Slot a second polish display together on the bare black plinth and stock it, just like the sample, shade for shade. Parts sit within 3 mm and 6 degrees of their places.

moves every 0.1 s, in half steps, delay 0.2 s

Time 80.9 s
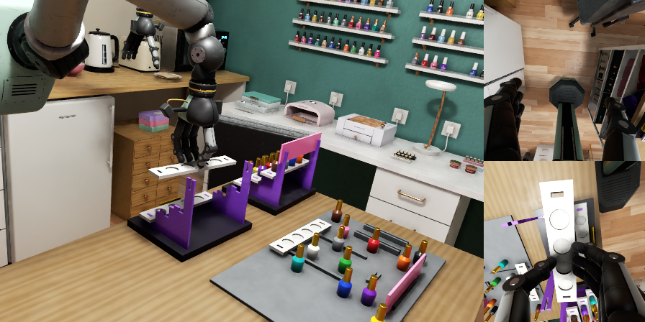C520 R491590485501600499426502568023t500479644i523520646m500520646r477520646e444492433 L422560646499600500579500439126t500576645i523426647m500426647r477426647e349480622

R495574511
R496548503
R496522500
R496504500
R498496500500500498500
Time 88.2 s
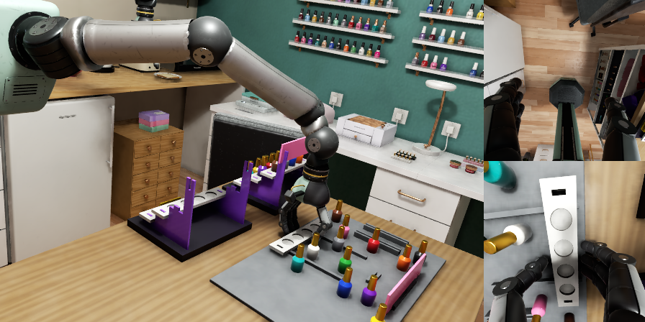C520 R562627488501600499424501565052t500464645i523534647m500534647r477534646e490520477 L422560646499600500579500439126t500576645i523426647m500426647r477426647e348480622

R498498500t500501500i500498500m500498500r500499500
Rt500505500i500495500m500495500r500495500
Ri500495500m500495500
Ri500495500m500495500r500495500
Rt500505500i500494500m500495500r500495500
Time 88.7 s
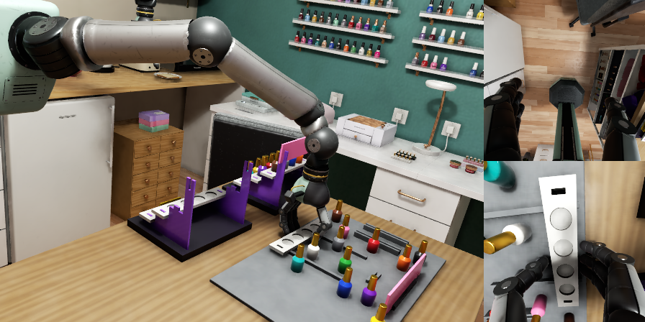C520 R562627488501600499424501565046t500467645i523531647m500531647r477531646e490521478 L422560646499600500579500439126t500576645i523426647m500426647r477426647e348480622

Ri500494500m500495500r500495500
Rt500504500i500494500m500495500r500495500
Rt500501500i500499500m500499500r500501500
Rt500513497i500493498m500494498r500495499
Rt500526491i500487496m500488496r500488497
Rt500534485i500482494m500482494r500482495
Ri500482494
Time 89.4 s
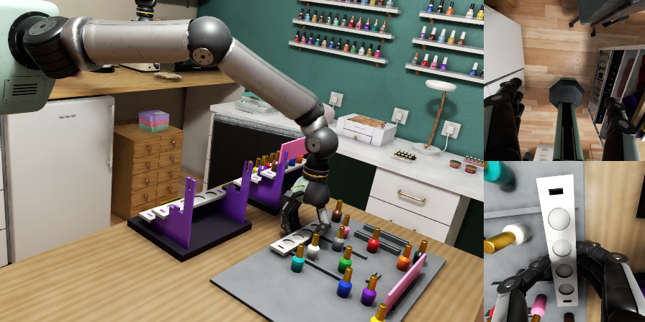C520 R562627488501600499424501565037t500471645i523525647m500526647r477526646e490521478 L422560646499600500579500439126t500576645i523426647m500426647r477426647e348480622

Ri500480493m500481494r500482494
Rt500532486
hold
R496492500
R496474500
R494450499
R488420499
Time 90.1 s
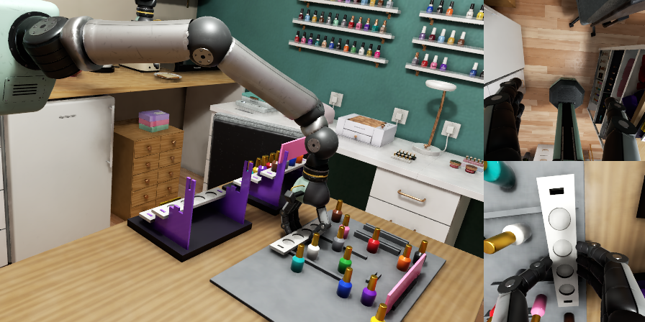C520 R562626488501600499424501565036t500472644i523525647m500526646r477526646e489519477 L422560646499600500579500439126t500576645i523426647m500426647r477426647e348480622

R480396498
R464386498
R448390498
R436404494500500502500
R428416493
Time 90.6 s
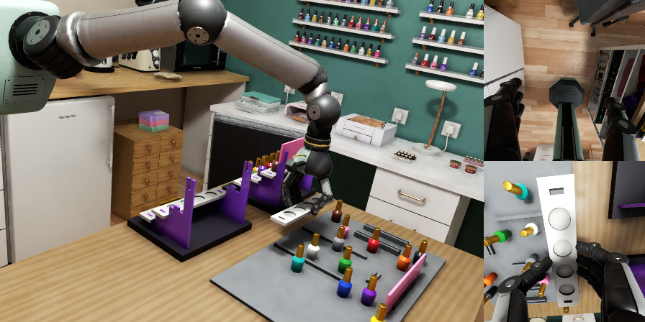C520 R557602487502600499424502565036t500472644i523525647m500526646r477526646e482504469 L422560646499600500579500439126t500576645i523426647m500426647r477426647e348480622

R418426494e447450451
R404432495500498502500e437444450
R392444493e427440455
R384456490e421450450
R378470490
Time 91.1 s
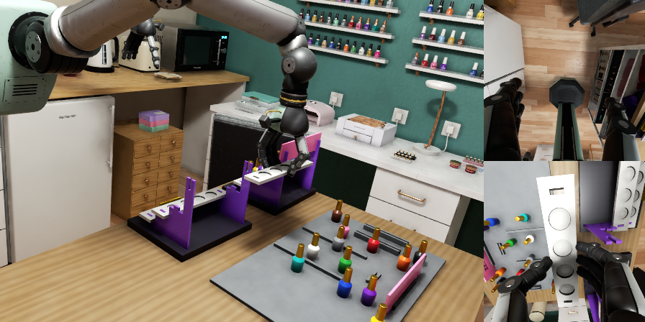C520 R536581485502600500423502564036t500472644i523525647m500526646r477526646e465489453 L422560646499600500579501439126t500576645i523426647m500426647r477426647e349480622

R376486491
R386514490500498502500
R406546493
R438576497
R474596499
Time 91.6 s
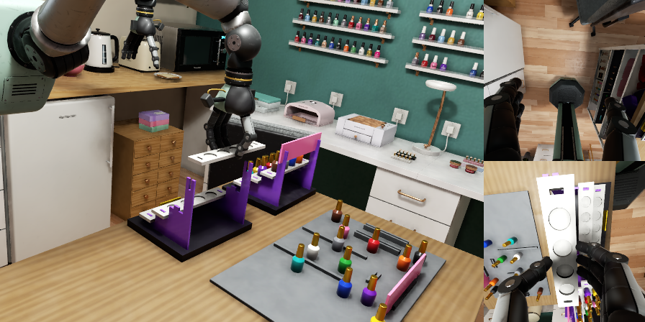C520 R505579482502600499423502564036t500472644i523525647m500526646r477526646e446487437 L422560646499600500579500439126t500576645i523426647m500426647r477426647e349480622

R494592499
R496570500
R494538497
R494510497
hold
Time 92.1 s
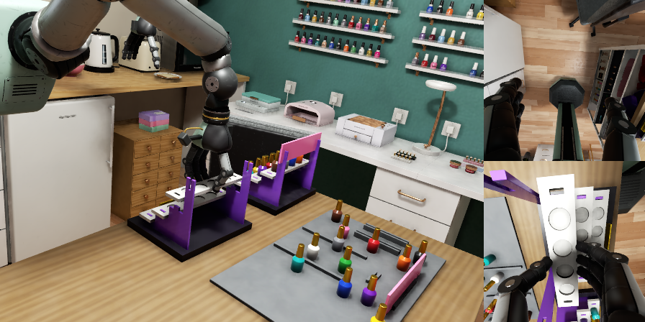C520 R500602482501600499423501564036t500472644i523525647m500526646r477526646e452495435 L422560646499600500579501439126t500576645i523426647m500426647r477426647e349480622

hold
hold
hold
hold
R498498500
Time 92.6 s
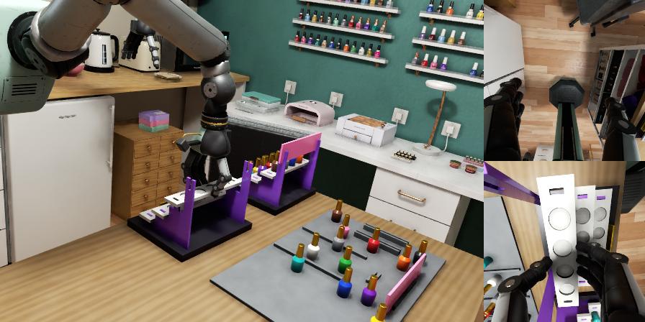C520 R500602482501600499423501564036t500472644i523525647m500526646r477526646e452496435 L422560646499600500579500439126t500576645i523426647m500426647r477426647e349480622

hold
hold
hold
R500500498
R505502495502502500500
R503504494
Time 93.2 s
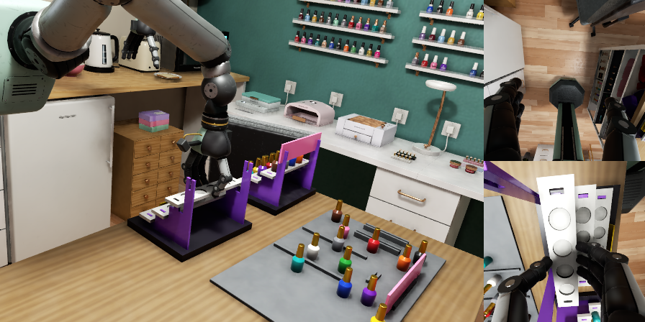C520 R500602482501600499423501564036t500472644i523525647m500526646r477526646e452496435 L422560646499600500579500439126t500576645i523426647m500426647r477426647e349480622

R500504498500502500500
R498504500
R496502500
R498500500
R498498498
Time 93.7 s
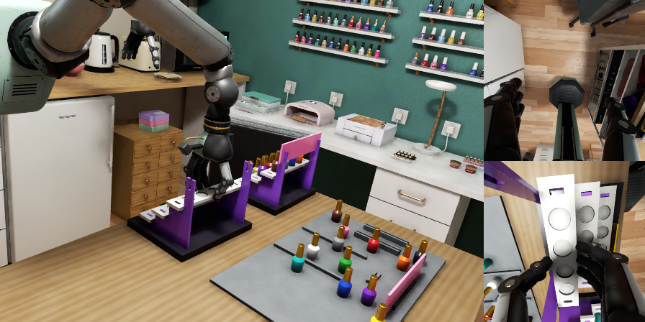C520 R501604481501600500424501565036t500472644i523525647m500526646r477526646e453497435 L422560646499600500579500439126t500576645i523426647m500426647r477426647e349480622

R498500498
R498504498
R498508500
R498508500
R496504500
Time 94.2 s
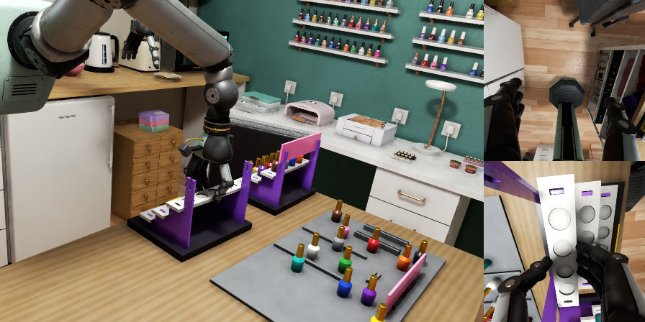C520 R501605481501600500424501565036t500472644i523525647m500526646r477526646e454497435 L422560646499600500579500439126t500576645i523426647m500426647r477426647e349480622

R496500500
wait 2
R498500500t500523492i500486496m500487496r500486496
Rt500507498i500496499m500496499r500496499
Rt500499500i500501500m500501500r500501500
hold
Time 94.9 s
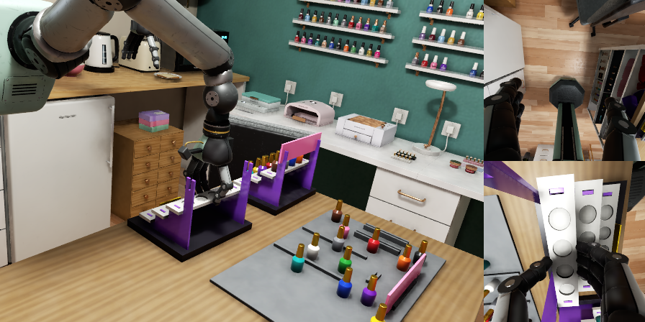C520 R501606481501600500424501565038t500471644i523526647m500526647r477526646e454498435 L422560646499600500579500439126t500576645i523426647m500426647r477426647e349480622

Rm500501500r500501500
Rt500499500i500501500
Rt500497500i500503500m500503500r500503500
Rt500494500i500507500m500506500r500506500
Ri500506500r500505500
Rt500497501i500503500m500503500r500503500
R498494500t500499501
R500476496500506500500
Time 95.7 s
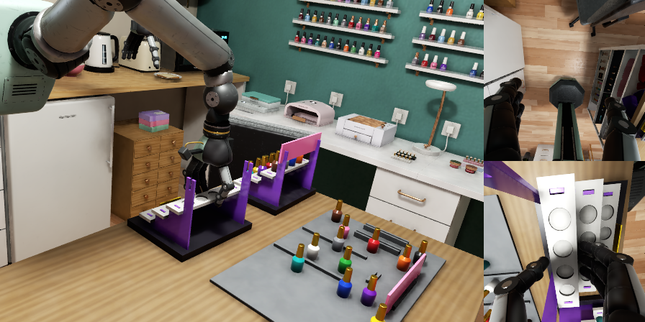C520 R501607481501600500424501565050t500465644i523533647m500533647r477533646e454498435 L422560646499600500579500439126t500576645i523426647m500426647r477426647e349480622

R507460489500514500500
R519460476502534500500
R532466466502552502500
R539476460502562502500
R541482459500566500500
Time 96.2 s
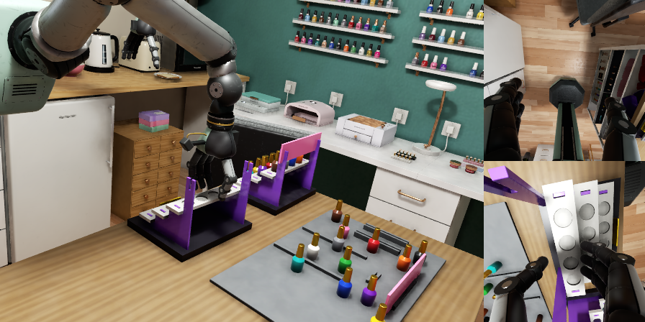C520 R504599477501600501437500578051t500465645i523533647m500533647r477533646e451495434 L422560646499600500579500439126t500576645i523426647m500426647r477426647e349480622

R541486457500566500500
R539488456502564500500
R539490458502564500500
R539490456500566500500
R539492458500566500500
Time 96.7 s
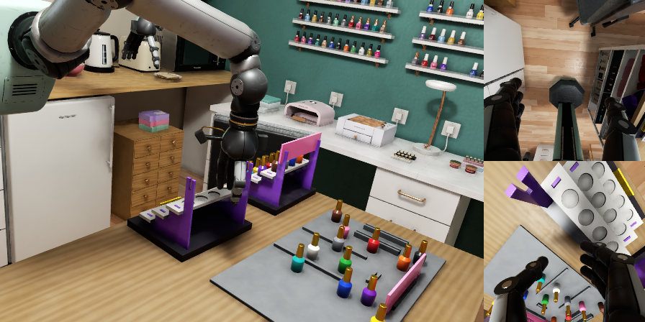C520 R517595466500600502494498600051t500465645i523533647m500533647r477533646e453498434 L422560646499600500579500439126t500576645i523426647m500426647r477426647e349480622

R539494458500566500500
R541494457500564498500
R539496456500566498500e521510511
R539496458500566498500e522504517
R539496458500564498500e526514515
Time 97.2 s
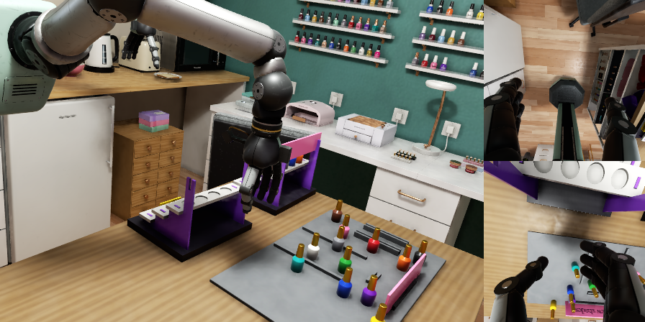C520 R529594454502600503554496584051t500465645i523533647m500533647r477533646e457502435 L422560646499600500579500439126t500576645i523426647m500426647r477426647e349480622

R539498458500564498500e529522513
R541500457500566498500e530516520
R539502456500566498500e531514524
R539502456498566498500e535516528
R539502458498564498500e537522531
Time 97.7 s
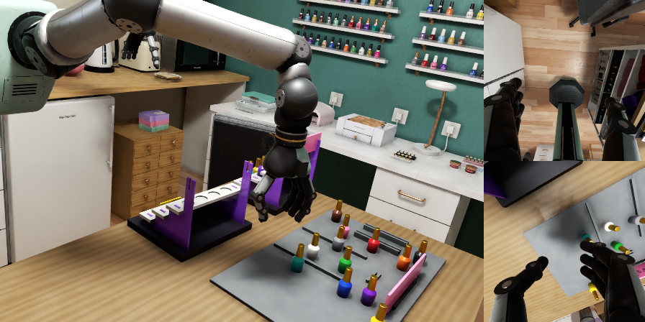C520 R541594443505600502593495535051t500465645i523533647m500533647r477533646e465506440 L422560646499600500579500439126t500576645i523426647m500426647r477426647e349480622

R539504458498564496500e541528531
R537506462498560496500e540528535
R533508462498556498500e543530543
R529510463500552498500e543530547
R528512465498550498500e539528547
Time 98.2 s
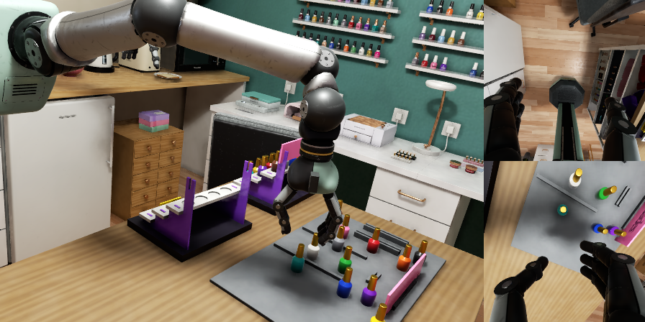C520 R552596432507600498597493477051t500465645i523533647m500533647r477533646e475512449 L422560646499600500579500439126t500576645i523426647m500426647r477426647e349480622

R526514471498546498500e533530542
R519520476498536498500
R512522483498524498500
R503512490
hold
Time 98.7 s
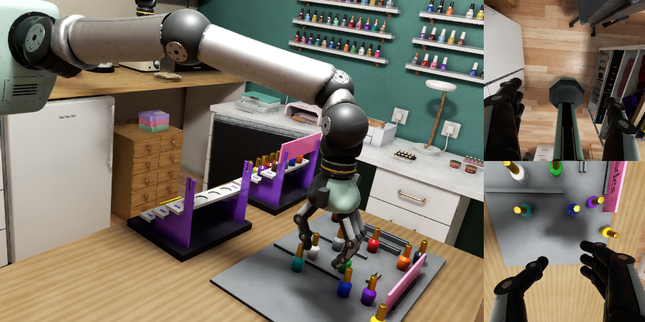C520 R560601424506600495579493440051t500465645i523533647m500533647r477533646e483520459 L422560646499600500579500439126t500576645i523426647m500426647r477426647e348480622

R496496500500500498500
hold
hold
hold
hold
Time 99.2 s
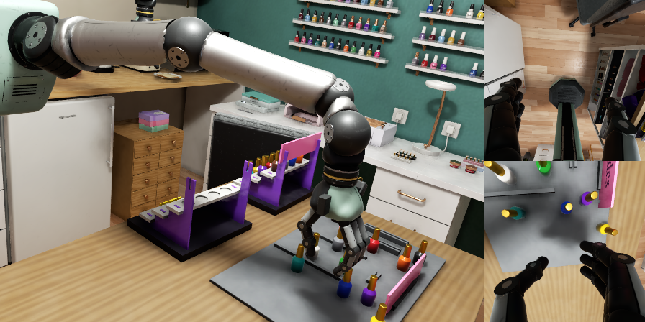C520 R561602424506600495578492438051t500465645i523533647m500533647r477533646e483521458 L422560646499600500579500439126t500576645i523426647m500426647r477426647e348480622

R492496501
R490496501
R492496501
hold
hold
B501499500
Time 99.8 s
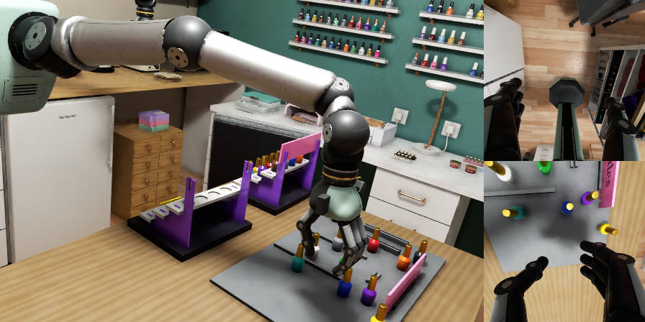C520 R560602424506600495578492438051t500465645i523533647m500533647r477533646e483521458 L422560646499600500579500439126t500576645i523426647m500426647r477426647e349480622

B508495500
B519487500
B531479500
B541473500
B547469500
B549467500
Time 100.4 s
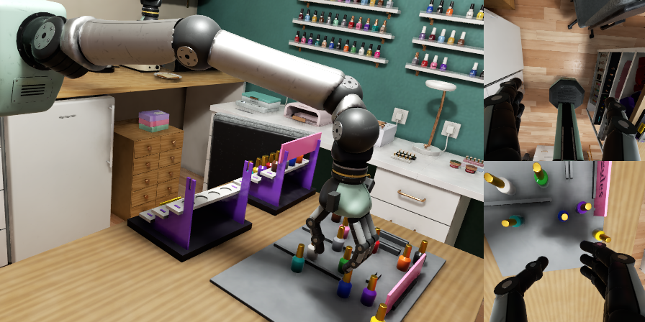C520 R571601427507600495578491438051t500465645i523533647m500533647r477533646e497521463 L432560649500600500579500439126t500576645i523426647m500426647r477426647e363480627

B548468500
B544471500
B538475500
B529481500
B518488500
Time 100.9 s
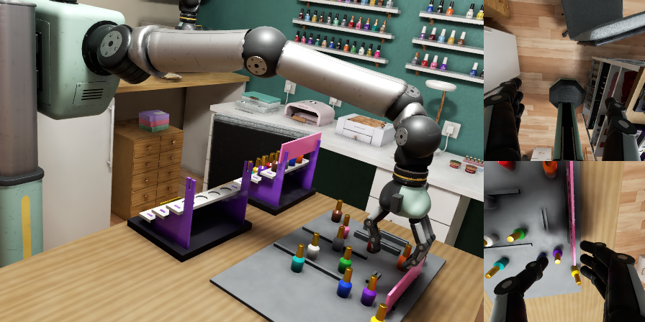C520 R601602438506600495578492438051t500465645i523533647m500533647r477533646e525520472 L462560660499600500579501439126t500576645i523426647m500426647r477426647e390480637

hold
hold
hold
hold
hold
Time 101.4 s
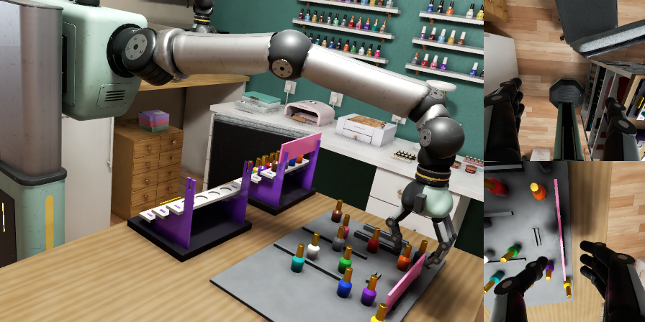C520 R608602440506600495578492438051t500465645i523533647m500533647r477533646e530520474 L469560662499600500579500439126t500576645i523426647m500426647r477426647e395479639

hold
hold
hold
hold
hold
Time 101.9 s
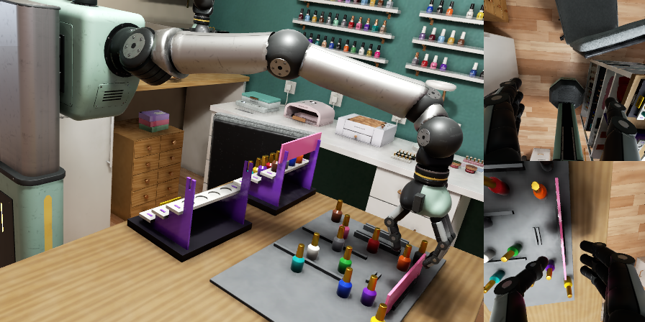C520 R608602440506600495578492438051t500465645i523533647m500533647r477533646e530521474 L470561662499600500579501439126t500576645i523426647m500426647r477426647e396480639

R494488499
R494486497
R494510497
R492540497
R492544497
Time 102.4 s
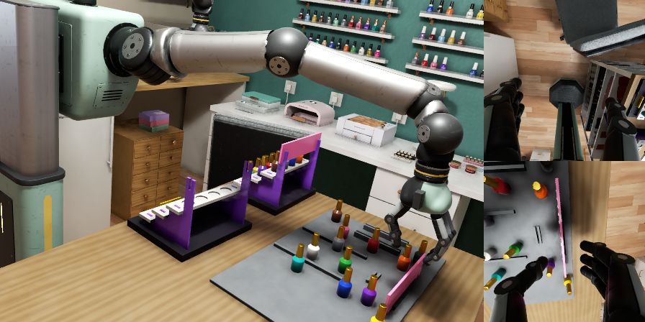C520 R608601440506600495578492438051t500465645i523533647m500533647r477533646e530521474 L469560662499600500579500439126t500576645i523426647m500426647r477426647e396480638

R494532499
R494518501
hold
hold
hold
